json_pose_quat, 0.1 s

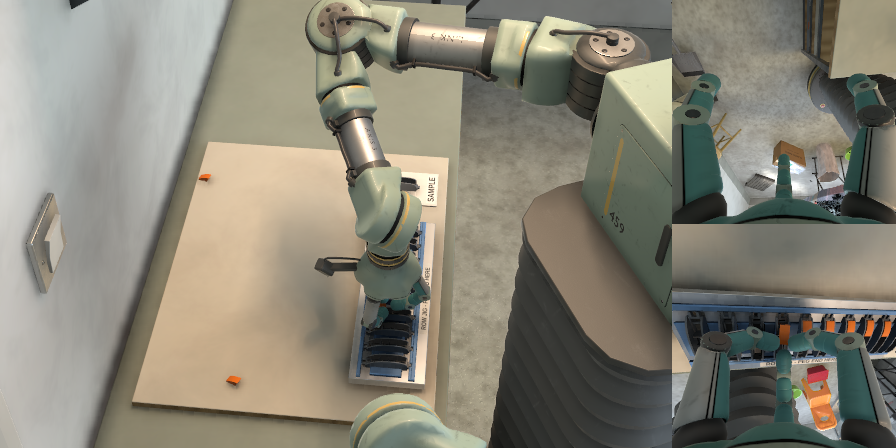R 333 -229 869, -8 -16 -98, -75 -64 16, 10, tips 0 -14 132, 11 7 133, -10 6 132. L 522 292 1106, 0 0 -100, 0 -100 0, 142, tips 0 82 147, 71 -41 147, -71 -41 147. Base. Camera 722 750 2113, -21 -67 -71, -95 31 -1
{"right": {"position": [0.333, -0.229, 0.869], "rotation": [0.088, 0.906, -0.413, -0.004], "gripper": 0.010, "thumb": [0.000, -0.014, 0.132], "index": [0.011, 0.007, 0.133], "middle": [-0.010, 0.006, 0.132]}, "left": {"position": [0.522, 0.292, 1.106], "rotation": [0.000, 1.000, 0.000, -0.001], "gripper": 0.142, "thumb": [0.000, 0.082, 0.147], "index": [0.071, -0.041, 0.147], "middle": [-0.071, -0.041, 0.147]}, "base": [0.000, 0.000, 0.000]}

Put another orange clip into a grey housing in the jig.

{"right": {"position": [0.335, -0.228, 0.866], "rotation": [0.060, 0.908, -0.414, -0.002], "gripper": 0.009, "thumb": [0.000, -0.013, 0.132], "index": [0.010, 0.006, 0.131], "middle": [-0.011, 0.006, 0.132]}}
